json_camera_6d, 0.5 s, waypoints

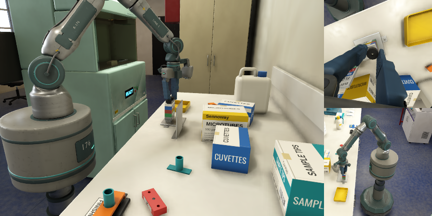R 57 -55 1121, 1 96 30, 76 -20 62, 28. Camera 399, -1 -95 -30
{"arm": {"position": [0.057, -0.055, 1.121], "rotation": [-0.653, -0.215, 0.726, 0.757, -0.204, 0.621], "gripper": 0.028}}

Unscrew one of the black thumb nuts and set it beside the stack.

{"arm": {"position": [0.041, -0.057, 1.126], "rotation": [-0.961, 0.094, -0.261, -0.277, -0.281, 0.919], "gripper": 0.019}}
